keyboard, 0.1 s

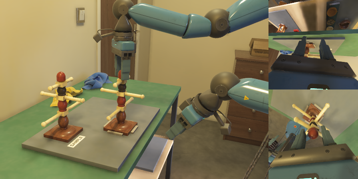R -34 248 898, 0 100 0, -42 0 91, 48. L 145 378 724, -45 81 38, -65 0 -76, 42. Base. Camera 480, 1 32 95, 100 -4 0

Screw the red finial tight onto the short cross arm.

R> r1
